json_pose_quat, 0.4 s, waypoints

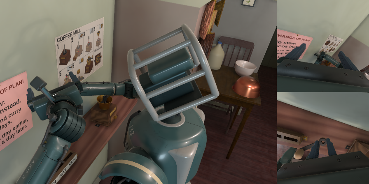R 502 -161 109, 1 0 -100, 51 -86 0, 25. L 356 124 538, 74 -67 -7, -62 -73 29, 110. Base. Camera -56 584 901, 27 -81 -53, -92 -37 10
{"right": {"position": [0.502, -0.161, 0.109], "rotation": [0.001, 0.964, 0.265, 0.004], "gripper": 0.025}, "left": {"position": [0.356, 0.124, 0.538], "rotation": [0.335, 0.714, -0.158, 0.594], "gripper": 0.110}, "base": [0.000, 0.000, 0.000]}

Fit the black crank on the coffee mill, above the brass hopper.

{"right": {"position": [0.491, -0.219, 0.151], "rotation": [0.005, 0.844, 0.536, 0.003], "gripper": 0.012}}
